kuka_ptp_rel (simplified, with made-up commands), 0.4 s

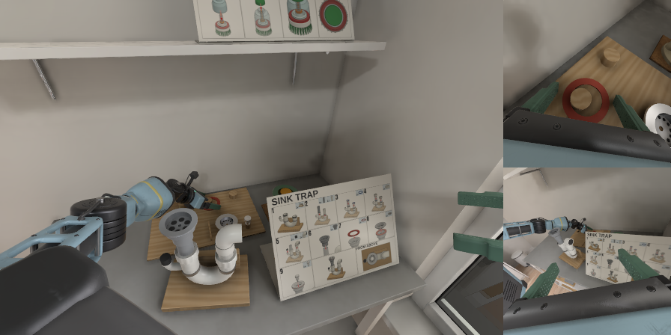R joints 63 49 -27 117 -76 66 -19, 442 -138 422, 23 89 -40, 96 -27 -4, 110. L joints 69 44 -81 31 -40 30 -69, 644 513 25, 70 -22 -68, -30 -95 0, 102. Torso joints 500. Base. Camera 116 40 645, 75 38 -55, 45 -89 0

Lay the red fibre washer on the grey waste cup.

L: GRIP(81.6)
